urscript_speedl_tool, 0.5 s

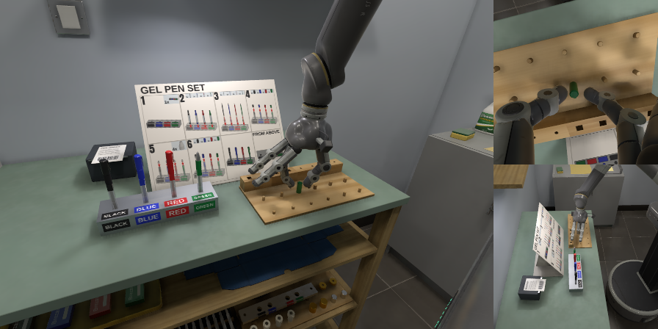R 151 341 575, -6 100 -1, -99 -6 -12, 23, tips 0 -24 176, 30 123 159, 0 22 178, -30 125 157. Camera 389, 1 46 89, 100 -3 0

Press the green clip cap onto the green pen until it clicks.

speedl(in_tool([0.001, -0.001, 0.012, 0.00, 0.00, -0.02]), a=5)
rq_move(216)
set_thumb([0.000, 0.000, 0.000])
set_index([0.000, 0.000, 0.000])
set_middle([0.000, 0.000, 0.000])
set_ring([0.000, 0.000, 0.000])
